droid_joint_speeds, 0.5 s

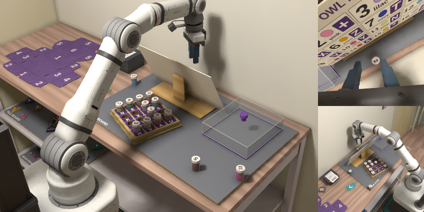R joints -2 41 59 0 81 32, 719 29 196, -1 0 -100, 49 87 0, 36. Torso joints 434. Base. Camera -397 -885 996, 57 58 -58, 68 -73 -5

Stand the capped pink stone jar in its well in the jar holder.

[0.04, 0.36, -0.18, 0.00, -0.18, -0.04, 0.68, 0.000, 0.000, 0.000, 0.000]
